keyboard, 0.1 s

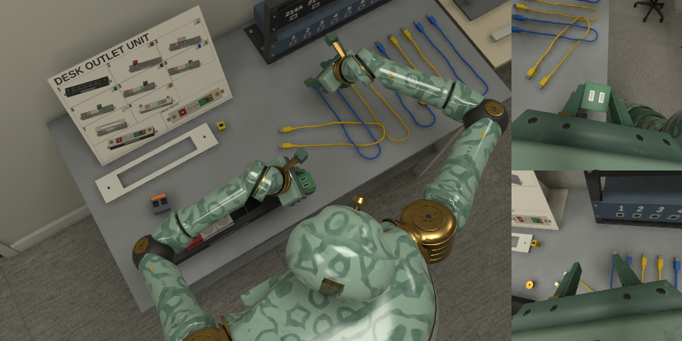R 155 1270 720, -44 82 37, 65 0 76, 59. L 115 1289 427, 55 80 24, 39 1 -92, 44. Base. Camera 1430, -1 94 33, 100 1 0

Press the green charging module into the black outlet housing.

L> a21 r1 s12 q1 x14
